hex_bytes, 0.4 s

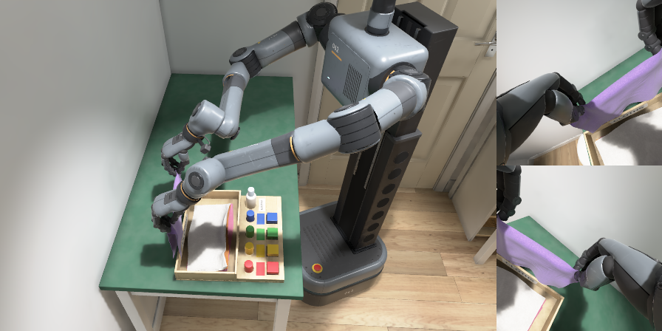R -214 863 810, 1 100 -1, -100 1 -4, 0, tips 16 46 120, 24 58 124, 6 57 124, -13 52 121. L -208 863 624, -1 100 0, 100 1 3, 0, tips 17 -46 120, 25 -59 124, 6 -57 124, -13 -54 121. Base. Camera 1051, 0 72 69, 100 0 0

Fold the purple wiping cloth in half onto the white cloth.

8569158027F77F5879FFF8008008008008008008008008008008008007AC67F80D7F07FB884FFF800800800800800800800800800800800800800800800
